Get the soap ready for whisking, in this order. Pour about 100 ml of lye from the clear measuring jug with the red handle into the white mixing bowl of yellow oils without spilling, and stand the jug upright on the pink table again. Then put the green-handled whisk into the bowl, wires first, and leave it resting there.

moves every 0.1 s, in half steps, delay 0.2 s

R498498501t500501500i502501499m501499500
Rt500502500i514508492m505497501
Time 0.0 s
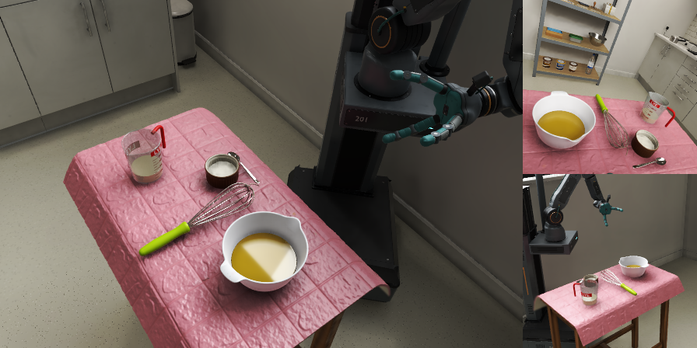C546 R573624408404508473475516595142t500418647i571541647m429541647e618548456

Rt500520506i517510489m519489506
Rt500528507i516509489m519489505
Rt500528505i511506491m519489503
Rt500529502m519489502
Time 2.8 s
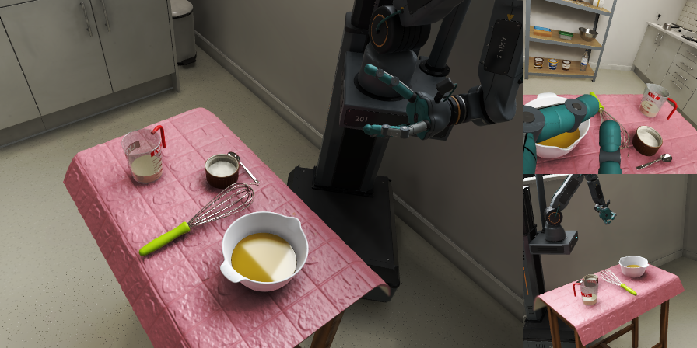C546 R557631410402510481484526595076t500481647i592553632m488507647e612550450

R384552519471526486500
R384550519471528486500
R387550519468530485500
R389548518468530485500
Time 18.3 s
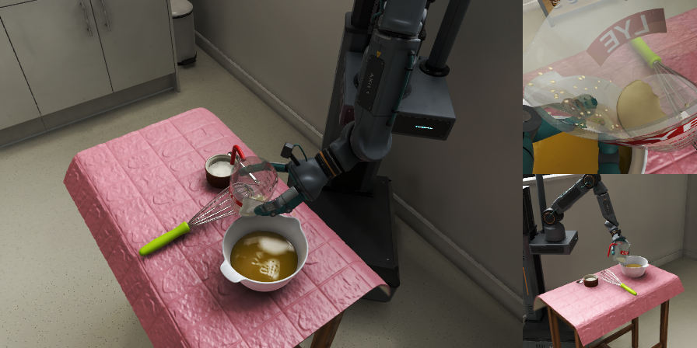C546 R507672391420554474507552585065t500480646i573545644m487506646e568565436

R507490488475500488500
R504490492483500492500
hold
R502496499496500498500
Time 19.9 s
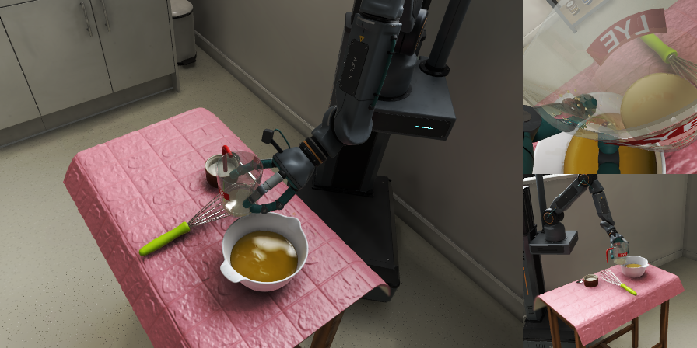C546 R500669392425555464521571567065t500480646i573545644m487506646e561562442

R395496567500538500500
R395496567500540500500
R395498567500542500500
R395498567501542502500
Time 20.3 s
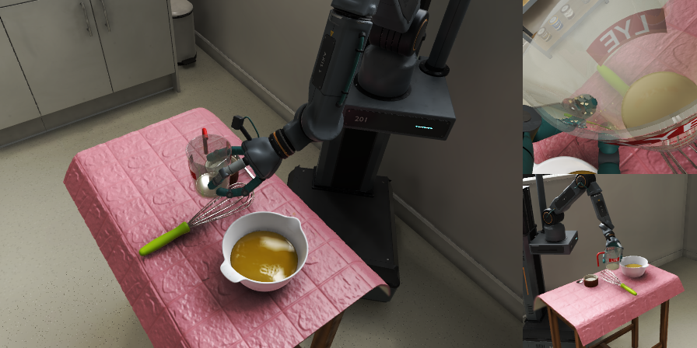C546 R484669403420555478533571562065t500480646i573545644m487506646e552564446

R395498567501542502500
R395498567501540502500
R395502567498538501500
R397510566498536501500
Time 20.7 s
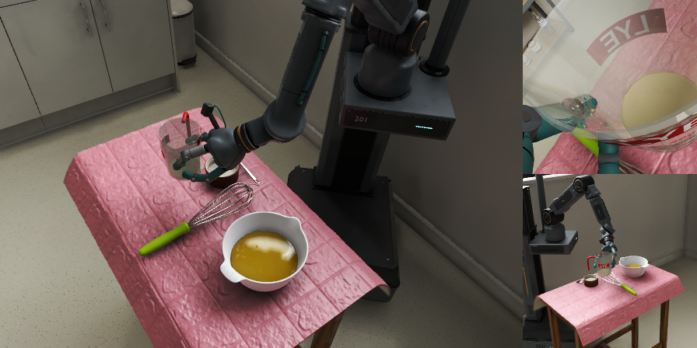C546 R462669417417555502549571550065t500480646i573545644m487506646e543568448

R403530564500532500500
R411550558501528502500
R430572546501518502500
R448584533501510502500
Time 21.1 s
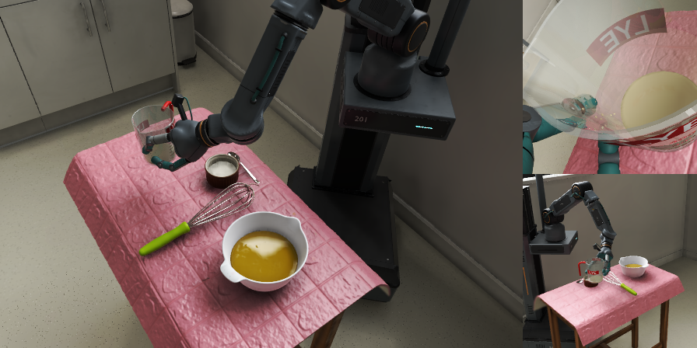C546 R443671429419556521559572538065t500480646i573545644m487506646e532577451

R470580520
R483570511
R495554506
R499540503
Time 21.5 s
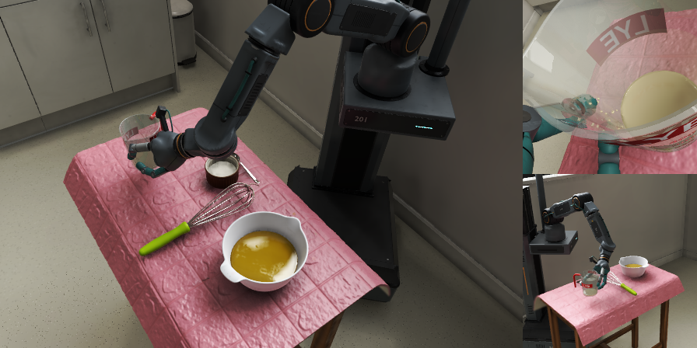C546 R433684435421555528562571533065t500480646i573545644m487506646e522591450

R503528501
R503522501500500500500
R502516499
R500510500
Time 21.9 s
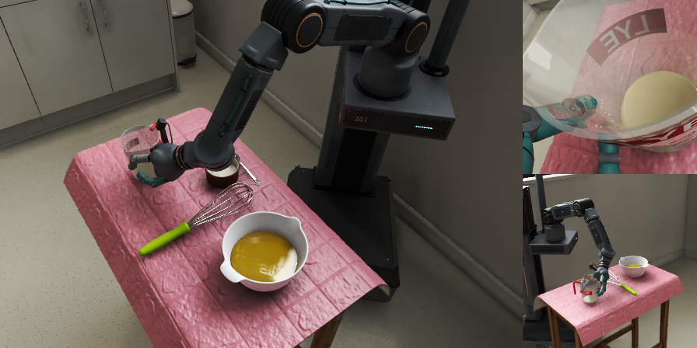C546 R431694436421555528562572533065t500480646i573545644m487506646e520598450

R500504500
hold
hold
Rt500483501i512507493m492504499
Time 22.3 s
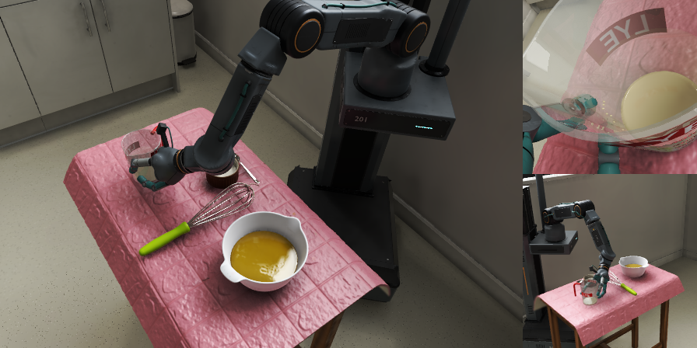C546 R431697436421555528562572532065t500480646i573545644m487506646e519600449

Rt500484500i517510489
Rt500485499i517510488m492505499
Rt500482499i510505492m490506500
Ri500498500m490507501
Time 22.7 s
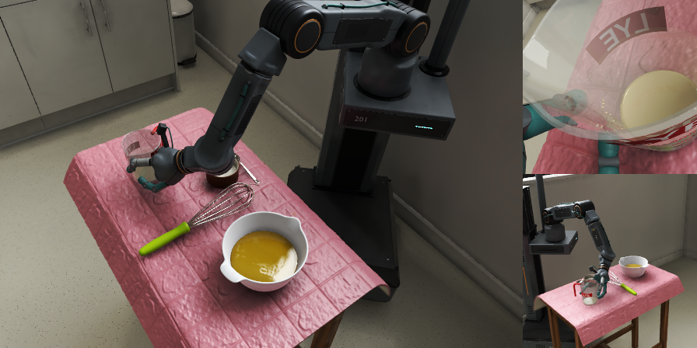C546 R431697436421555528562572533075t500472647i578547642m484508646e519601449

Rt500491501i496496504
hold
hold
hold
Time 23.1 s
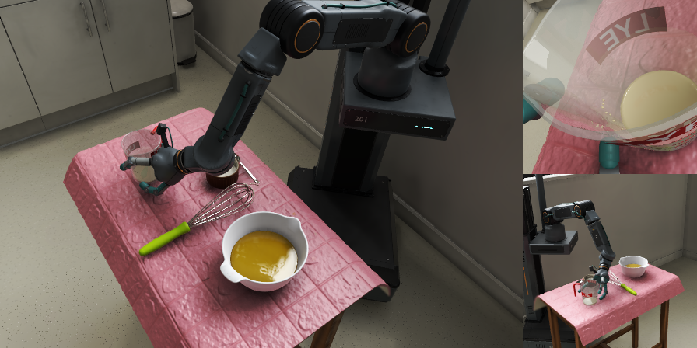C546 R431697436421555528562572533107t500451646i588552635m472516646e519601449

Ri499499501
hold
hold
hold
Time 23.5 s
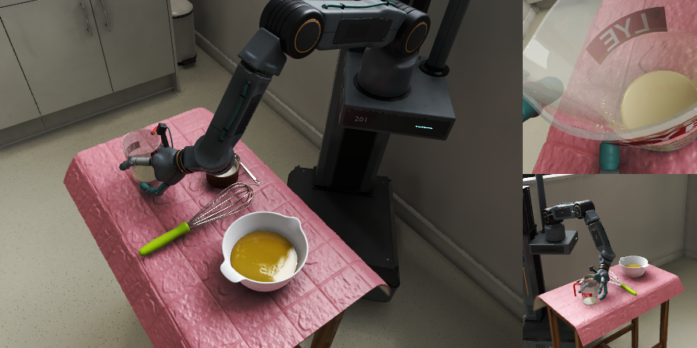C546 R431697436421555528562572533106t500451647i586550637m470517646e519601449

hold
R503498501
hold
hold
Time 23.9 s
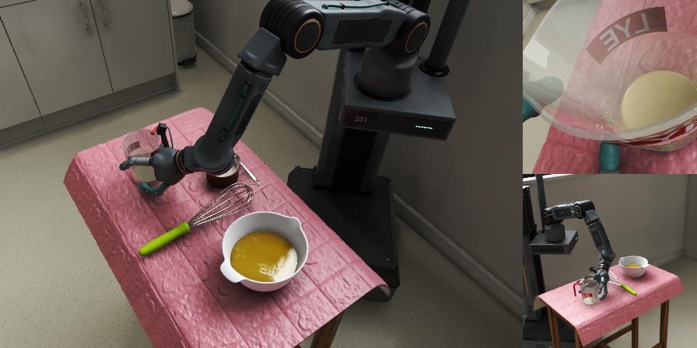C546 R431697436421555528562572533106t500451647i586550637m470517646e519601449

hold
R509486499
R518474495
R534450489
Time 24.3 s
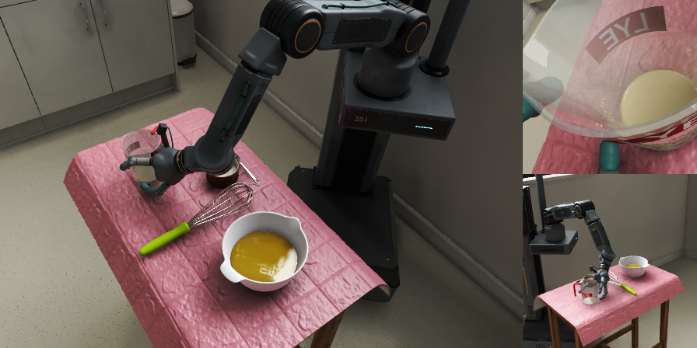C546 R432697436421555528562572533106t500451647i586550637m470517646e520601449

R546434486499502498500
R554416480491506497500
R559410479483514492500
R554412480475520488500
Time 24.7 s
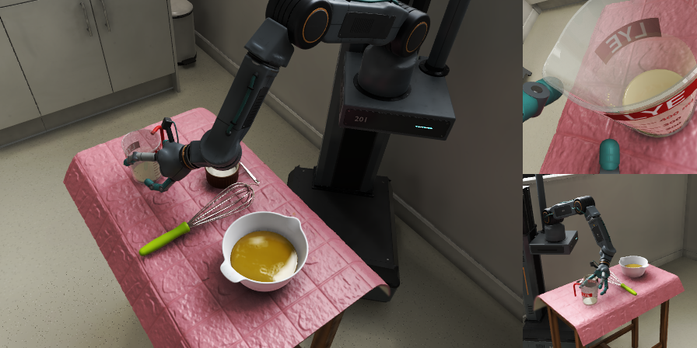C546 R436690435421555528562572532106t500451647i586550637m470517646e523593448

R547420477470524484500
R539432476467524484500
R532438473467524484500
R527444472465524485500
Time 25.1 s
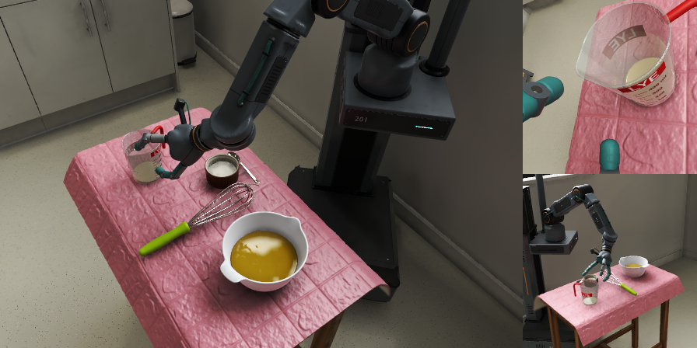C546 R446675431428563528569571516106t500451647i586550637m470517646e531578450

R525446469465526485500
R521450466467526484500
R518454463467524484500
R518460459467524484500
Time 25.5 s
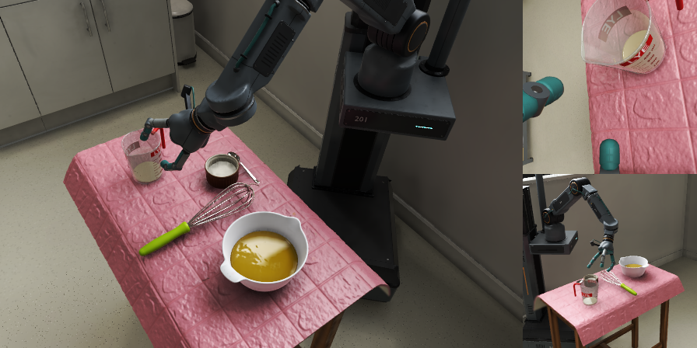C546 R452665426438575523575565490106t500451647i586550637m470517646e536569453

R518468456465524485500
R520484455465524485500
R520504455467524487500
R517524462468524485500
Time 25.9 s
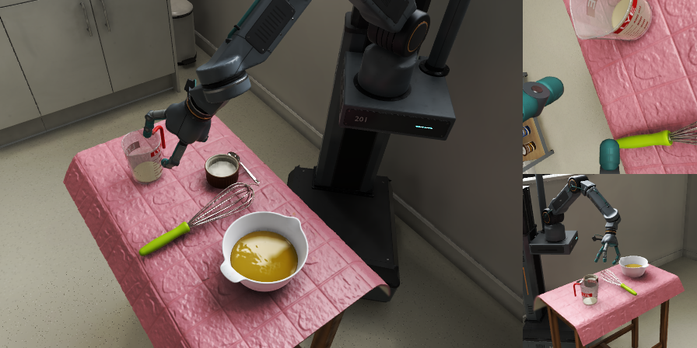C546 R456658418449585515578553466106t500451647i586550637m470517646e538566455

R515538465467524484500
R512548472465526485500
R512552472465526485500
R514560474465524485500
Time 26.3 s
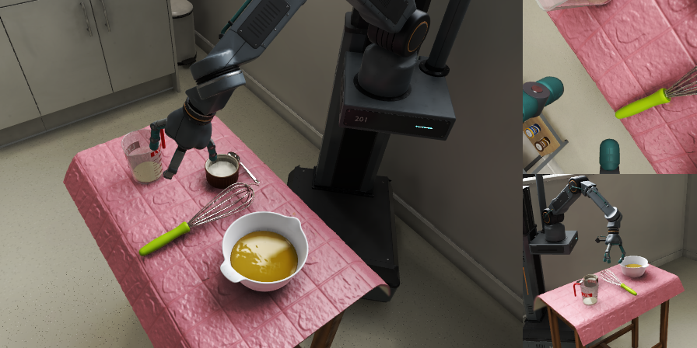C546 R459661410459591505575537445106t500451647i586550637m470517646e536568455

R514564471465524485500
R514564471469522487500
R514562471472520488500
R512552475479514490500
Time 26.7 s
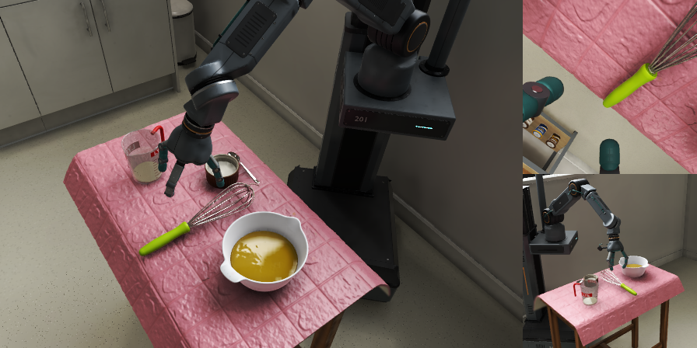C546 R462672405467594491567516428106t500451647i586550637m470517646e533572454

R509540482485510493500
R506522491
hold
hold
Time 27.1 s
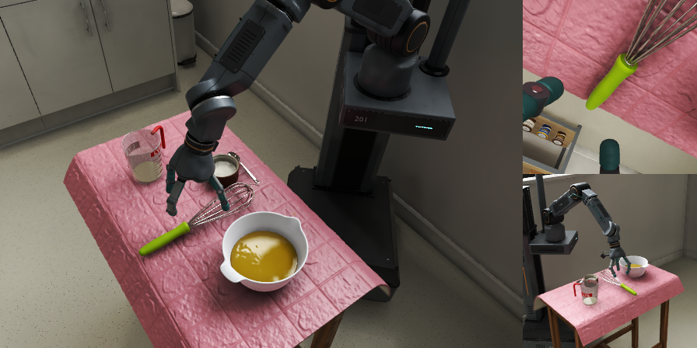C546 R464682399472594481560502420106t500451647i586550637m470517646e530577453

R500498500498500501500
hold
hold
Rt500504500i494496504m505497501
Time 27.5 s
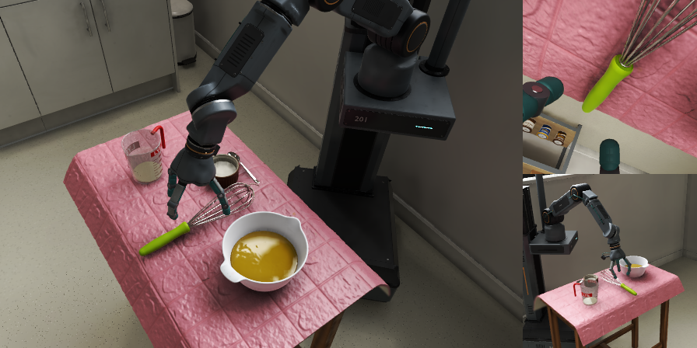C546 R464684399472594480560500420106t500451647i586550637m470517646e529577453

Rt500506500i486492508
Ri483490509m504498500
Ri482489509
Ri481489507
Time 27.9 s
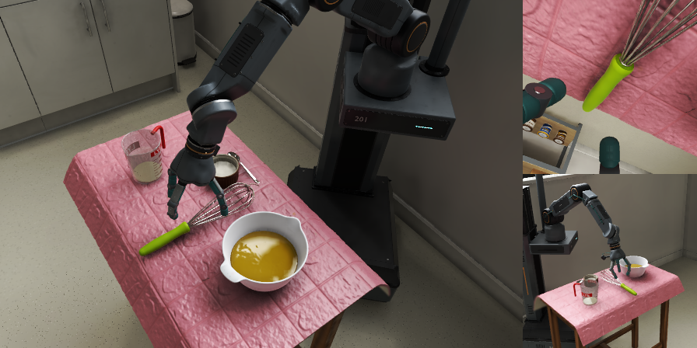C546 R464684399472594479560500420097t500454647i580546641m473515647e529577453

Ri481489505
Ri481489504
Ri481489502
Ri483490500
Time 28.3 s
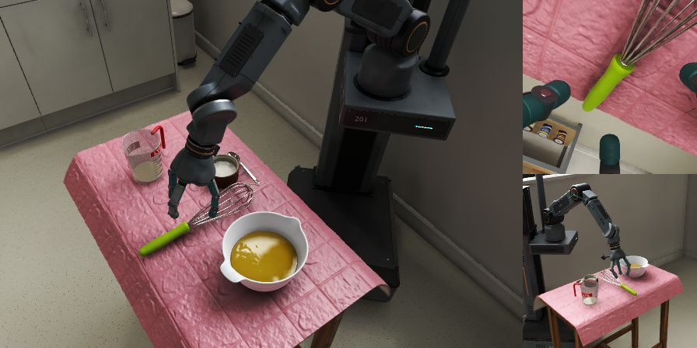C546 R464684399472594479560500420076t500456647i557533651m475514646e530577453

Ri487493499
Ri491495498
Ri493496497
Ri494496497
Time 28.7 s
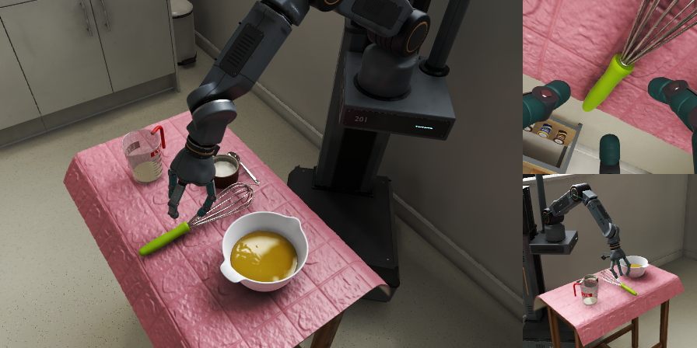C546 R464684399472594479560500420060t500457647i536521652m475514646e530577453

Ri495497497
R498504494i495497497
R494514487
R488528479501502497500
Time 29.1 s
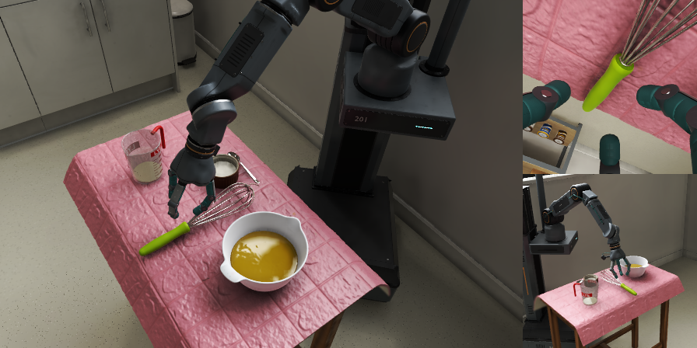C546 R464684399472594479560500420054t500457647i529517649m475514646e530577453

R486540476
R487548477
R491552484
R494544492
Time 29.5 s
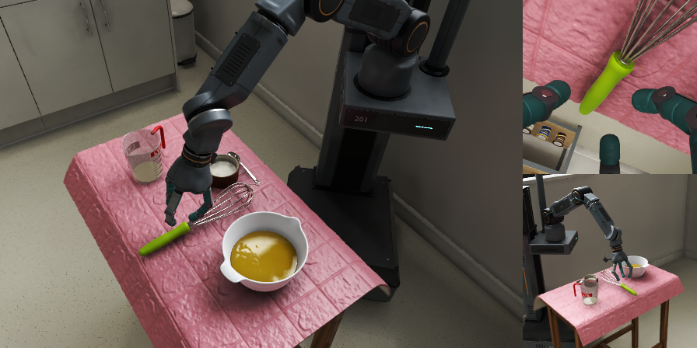C546 R462688396473594480559500419051t500457647i525514647m475514646e528583450

R498534497
R499520498
R502512499
hold
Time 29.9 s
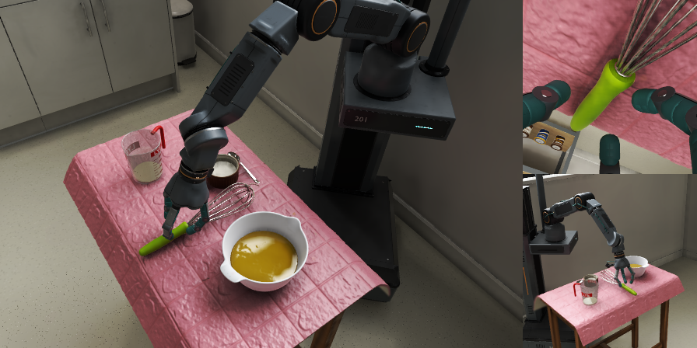C546 R461697393473594480559500419051t500457647i525514647m475514646e525590448

hold
R501498502
hold
hold
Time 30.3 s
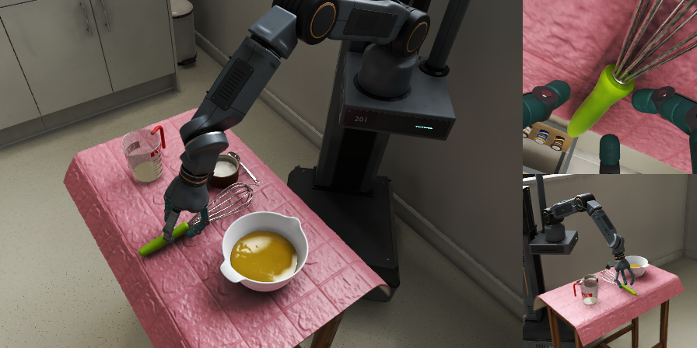C546 R461698393473594480559500419051t500457647i525514647m475514646e525592447

R501500502
R500504500
R500510500
R500512500
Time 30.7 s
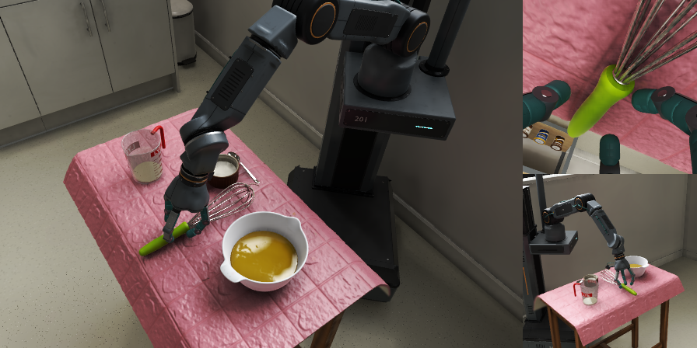C546 R461698393473594480559500419051t500457647i525514647m475514646e525592447

R501512502
R501512502
R501512502
hold
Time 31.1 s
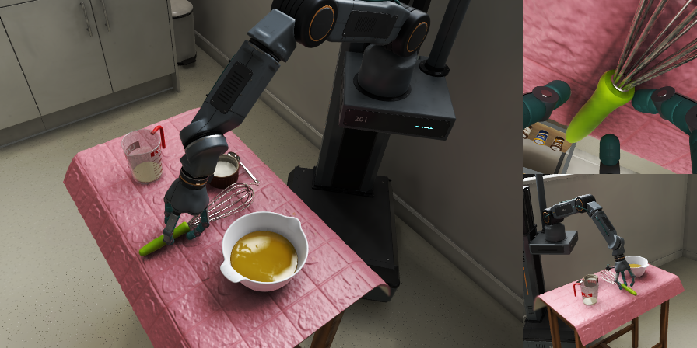C546 R461700393473594480559500419051t500457647i525514647m475514646e524593447

hold
hold
Rt500513500
Rt500508504
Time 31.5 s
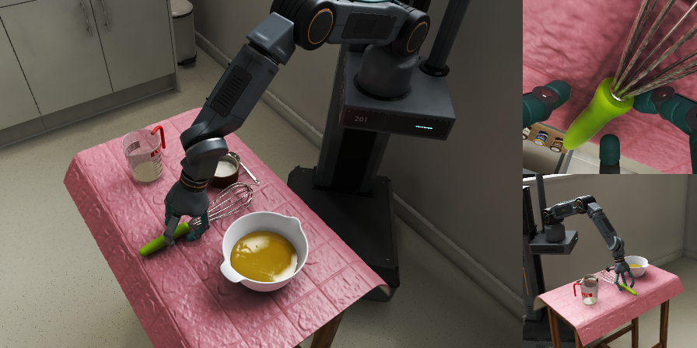C546 R461702393473594480559500419051t500457647i525514646m475514646e524594447

Rt500511502
Rt500513500
Rt500517498i500500501
Rt500516497
